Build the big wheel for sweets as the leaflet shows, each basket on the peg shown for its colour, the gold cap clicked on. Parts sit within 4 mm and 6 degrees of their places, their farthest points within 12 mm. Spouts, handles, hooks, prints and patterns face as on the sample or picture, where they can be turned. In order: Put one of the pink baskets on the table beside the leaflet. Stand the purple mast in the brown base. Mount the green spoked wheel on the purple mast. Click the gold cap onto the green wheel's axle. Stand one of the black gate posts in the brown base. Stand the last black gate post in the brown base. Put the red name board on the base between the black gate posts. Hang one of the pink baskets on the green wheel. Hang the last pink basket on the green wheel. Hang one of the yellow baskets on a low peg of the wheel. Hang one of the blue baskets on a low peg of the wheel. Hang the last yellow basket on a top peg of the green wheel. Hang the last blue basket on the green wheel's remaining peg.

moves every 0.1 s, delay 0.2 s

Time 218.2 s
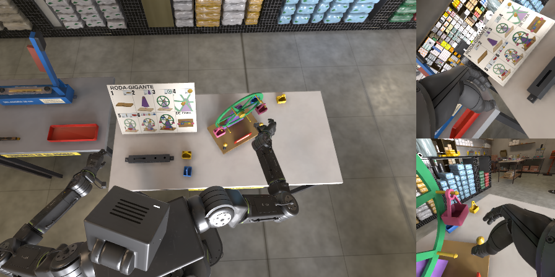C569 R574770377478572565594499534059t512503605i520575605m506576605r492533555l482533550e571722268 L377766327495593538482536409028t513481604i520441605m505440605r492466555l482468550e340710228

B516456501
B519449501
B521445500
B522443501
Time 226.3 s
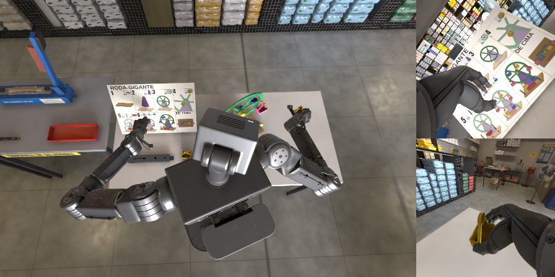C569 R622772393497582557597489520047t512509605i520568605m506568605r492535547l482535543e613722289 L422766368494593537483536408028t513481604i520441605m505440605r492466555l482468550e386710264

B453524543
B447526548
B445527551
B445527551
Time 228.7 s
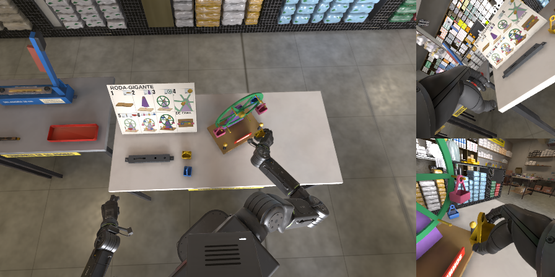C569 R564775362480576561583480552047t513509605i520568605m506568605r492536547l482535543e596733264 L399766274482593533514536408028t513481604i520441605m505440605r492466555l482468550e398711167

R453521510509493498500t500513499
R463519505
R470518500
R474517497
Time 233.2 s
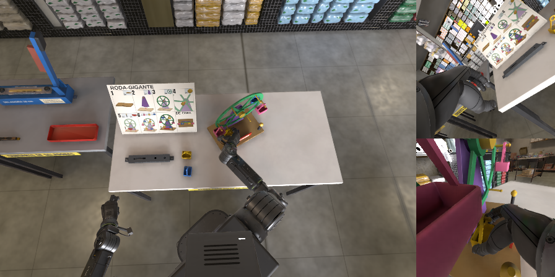C569 R529790371465571561586499551053t512506605i520571605m506572606r492536547l482535543e570749273 L398766274482593533514536408028t513481604i520441605m505440605r492466555l482468550e398711167

Rr500499503
Rr500498503l500499505
Rr500499503
hold
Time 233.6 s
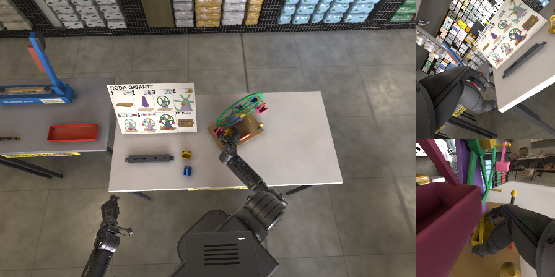C569 R529790371465571561586499551055t512505605i520573605m506573606r492534552l482534546e570749273 L398766274482593533514536408028t513481604i520441605m505440605r492466555l482468550e398711167

Rr500500502
R501498498
R505490492r500500501
R509482484t501498500i499503500m500503500
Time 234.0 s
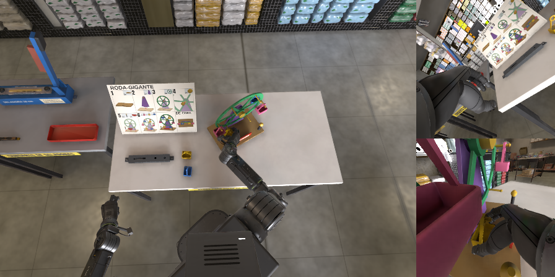C569 R529790370465571561586499551056t512505605i520573605m506573606r492534555l482532550e570749273 L398766274482593533514536408028t513481604i520441605m505440605r492466555l482468550e398711167

R513473478
R512467474501498500500i500502500e525490481
R506460472504493498500e529487481
R497458469507488496500e530484481
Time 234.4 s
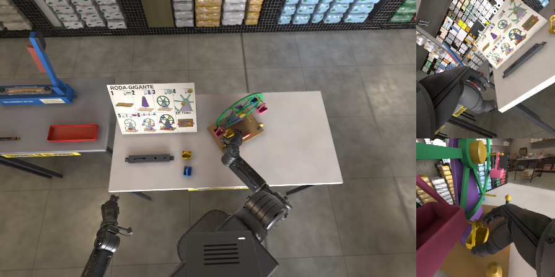C569 R532782364465571561586499552060t513503605i520575605m506576606r492533555l482532550e576747268 L398766274482593533514536408028t513481604i520441605m505440605r492466555l482468550e398710167

R487472463509484496500e526485476
R478493457510482497500e519488471
R471513454509480498500e511492469
R467525453507480499500e504495471
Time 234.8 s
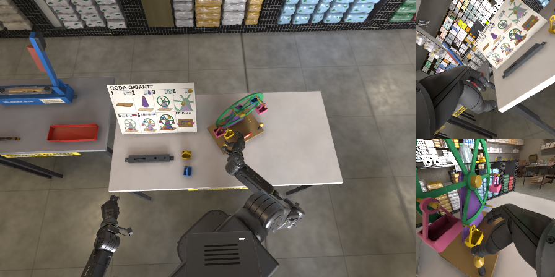C569 R529772352458568561576490564060t513503605i520575605m506576606r492533555l482532550e585742260 L398766274482593533514536408028t513481604i520441605m505440605r492466555l482468550e398711167

R463528456505478500500e501497478
R460526460503477501500e501498488
R457521467500476501500e501499501
R456517471497476500500e502500512
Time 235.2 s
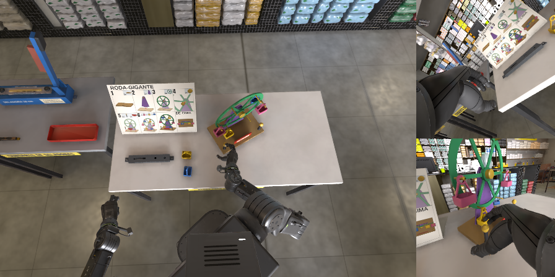C569 R516780337445564553558484580060t513503605i520575605m506576606r492533555l482532550e586741252 L398766274483593534514536408028t513481604i520441605m505440605r492466555l482468550e398711167

R455515475494477500500e501501521
R455514477492477499500e500502528
R456514478490477498500e498502534
R457513479490478498500e496502538
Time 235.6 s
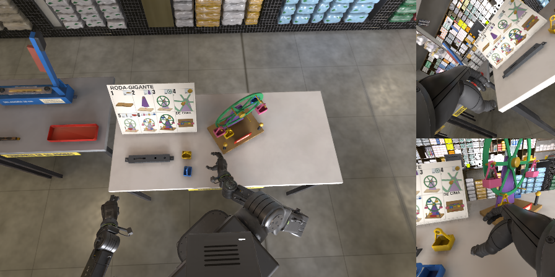C569 R500786327433566534535488593060t513503605i520575605m506576606r492533555l482532550e586741257 L398766274482593533514536408028t513481604i520441605m505440605r492466555l482468550e398711167

R463512482491481498500
R470509486492485498500
R481505491495490499500
hold
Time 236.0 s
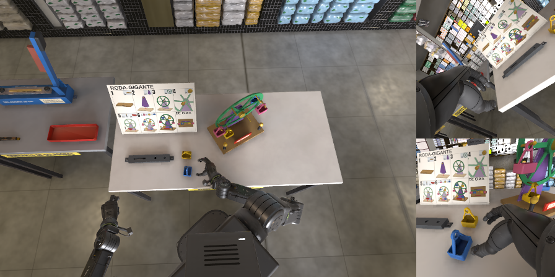C569 R487790320430570511513498599060t513503605i520575605m506576606r492533555l482532550e584743268 L398766274482593533514536408028t513481604i520441605m505440605r492466555l482468550e398711167

hold
hold
R501500500
hold
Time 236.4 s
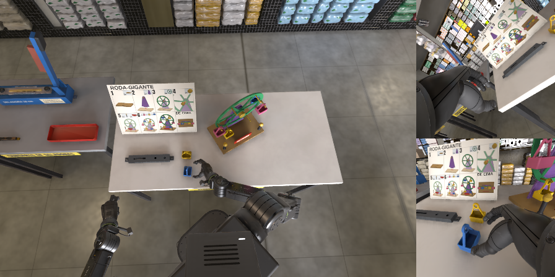C569 R484791319429571506509500600060t513503605i520575605m506576606r492533555l482532550e583743270 L398766274482593533514536408028t513481604i520441605m505440605r492466555l482468550e398711167

hold
R493508500
R484516501
R479521501
R478521501
R480519501
